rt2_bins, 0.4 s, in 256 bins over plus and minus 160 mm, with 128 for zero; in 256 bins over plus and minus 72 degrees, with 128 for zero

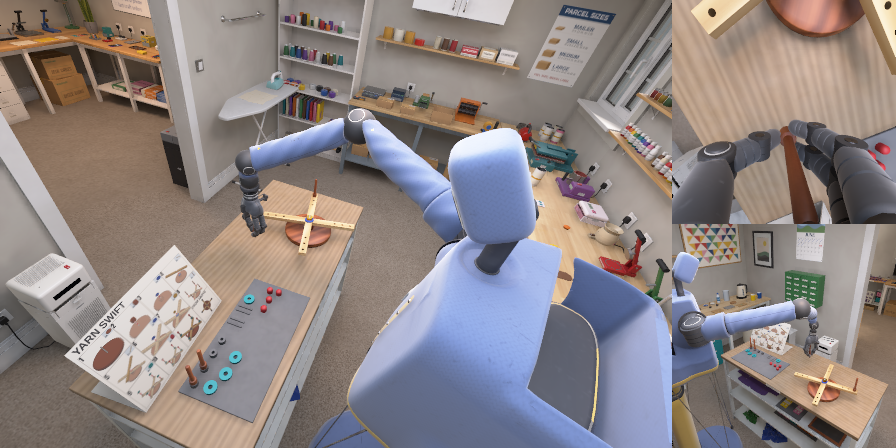R 905 -179 140, -5 0 -100, -99 9 5, 7, tips 0 -14 175, 15 15 177, -15 15 177. Base. Camera 89 475 1093, 40 -65 -65, -78 -61 13

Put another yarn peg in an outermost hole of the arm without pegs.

0 169 63 132 128 129 128 255 128 128 128 128 128 128 128 128 128 128 128 128
